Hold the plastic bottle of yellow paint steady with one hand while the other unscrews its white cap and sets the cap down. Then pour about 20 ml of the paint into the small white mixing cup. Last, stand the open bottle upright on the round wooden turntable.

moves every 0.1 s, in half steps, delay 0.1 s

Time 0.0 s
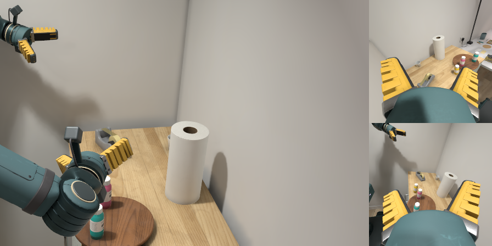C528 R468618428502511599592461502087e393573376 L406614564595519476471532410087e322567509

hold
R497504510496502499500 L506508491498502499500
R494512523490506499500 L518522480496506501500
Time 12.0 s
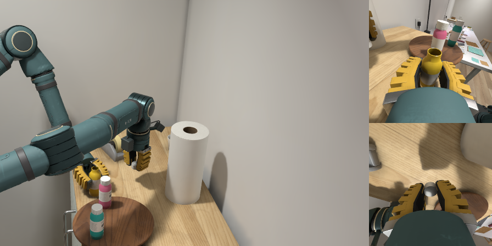C528 R482690526499600500579500439021e443635451 L453695509561518423421500438031e385611558

R500554500501502498500
R500542500500502500500
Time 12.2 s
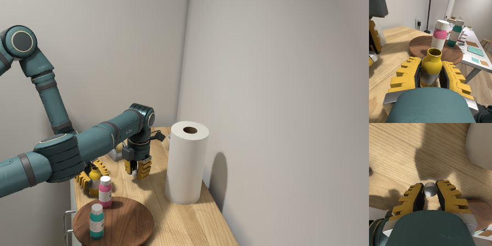C528 R483697526500600500578500438021e444639451 L453695509561518423421500438031e385611558

R500526500500502500500
R500516500
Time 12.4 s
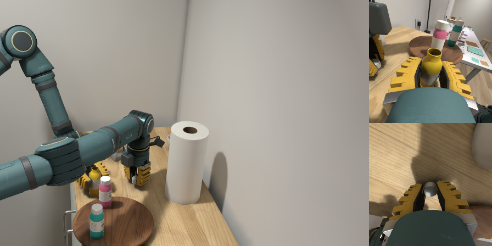C528 R482702526500600500578500437021e444641451 L453695509561518423421500438031e385611558

R500508500
hold
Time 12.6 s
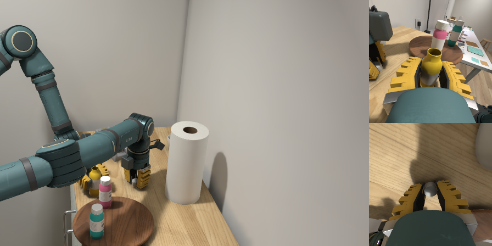C528 R483704526500600500578500437021e444642452 L453695509561518423421500438031e385611558

hold
R500504500500500500527
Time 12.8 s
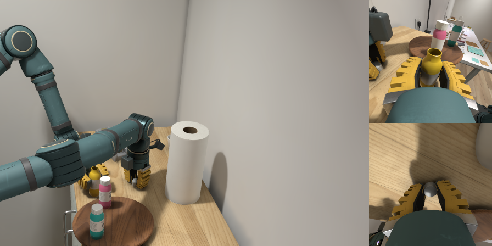C528 R483704526500600500578500437021e444642452 L453695509561517423421500438031e385611558

hold
hold
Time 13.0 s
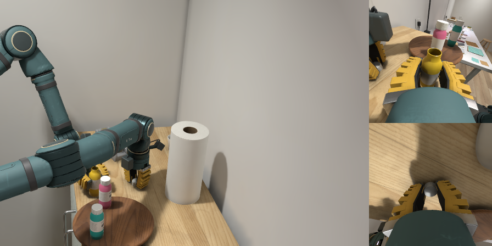C528 R483704526500600500577500437021e444642452 L453695509561517423421500438031e385611558

hold
hold
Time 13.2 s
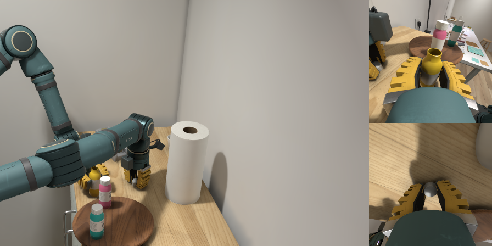C528 R483704526500600500577500437022e444642452 L453695509561517423421500438031e385611558

hold
hold
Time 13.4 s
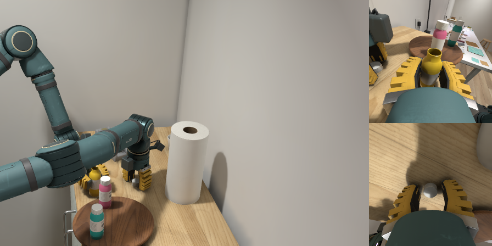C528 R483704526500600500578500437044e444642452 L453695509561517423421500438031e385611558

hold
R500482500501502498500
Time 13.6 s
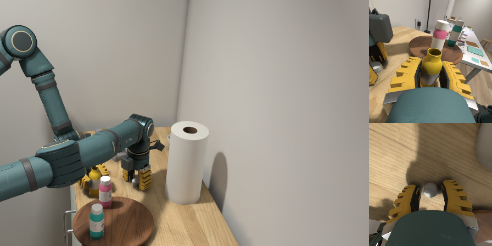C528 R483704526500600500578500437044e444642452 L453695509561517423421500438031e385611558

R500460500503506497500 L501496502
R498430499503512495500 L506480510500498500500
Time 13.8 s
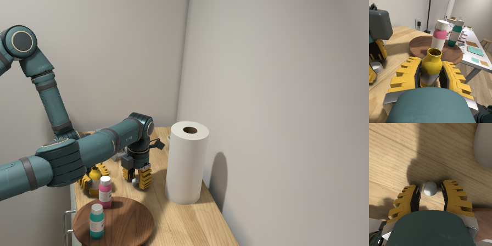C528 R483703526501600500577499436044e444641451 L453695509561517423421500438031e385611558

R499406496506516493500 L515458521500494500500
R495400480509522490500 L528438536502490501500
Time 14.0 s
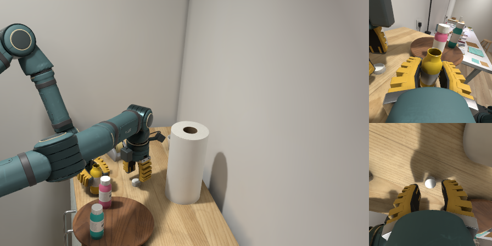C528 R482693526503600502573499432044e444636450 L454692511562517423422500437031e384610558

R491402463509528488500e507422432 L540426554504486501500
R489414448511530488500 L550438569506482502500
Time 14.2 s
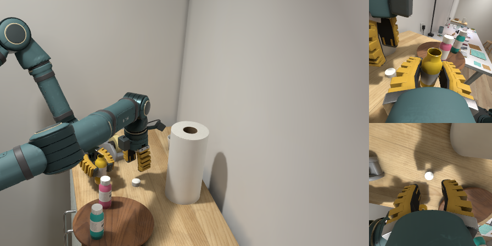C528 R482685524507600504569498428044e444628445 L457687514564518425424500435031e382605556

R489424439514532487517 L559460584508480502500
R487432432516532488500 L563476593510480503500
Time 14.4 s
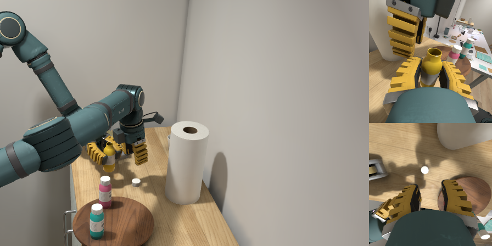C528 R480674517514599508558499418043e445620437 L464678523569521431429502429031e379601555

R483440429515532489500 L565486593512480503500
R484444428515532489500 L565492593512480503500
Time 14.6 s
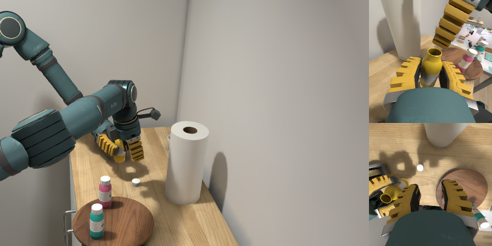C528 R479667510520597512548501412047e444611427 L471676533574524437434504425031e379601554

R486448428517530490500 L563498591513480505500
R484450428519530490500 L563502593514480508500
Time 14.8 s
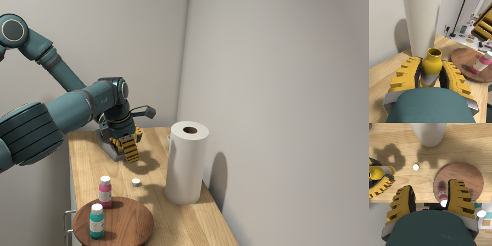C528 R477661502526596515537504407062e441603417 L478675543578528443440506420031e381602554

R482452425519530490500 L562504595516478508500
R483452423519530490500 L562506597520478509500
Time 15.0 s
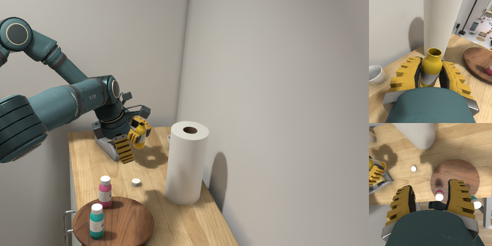C528 R475657496530594518530509405062e436596408 L483676550580532449444508418031e384604554

R484452426521530491500e437448424 L560510596523480514500
R484452426522530493500 L553514588527482517500
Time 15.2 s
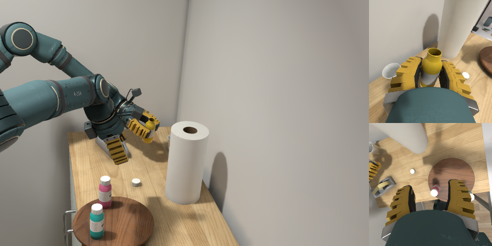C528 R473650486537590522516517403062e429589400 L491676563582539460451513414031e387607554

R484456428522528493500 L546516578530482520500
R486458434520524493500 L536516567531484523500
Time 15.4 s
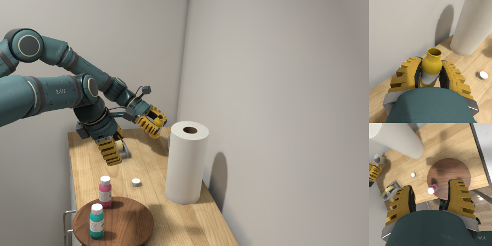C528 R471645478542587525506525403062e421584392 L497677572582548469456519412031e392610552

R488464443517520496500 L530518559529488522500
R492476461511514497500 L525518548527490522500
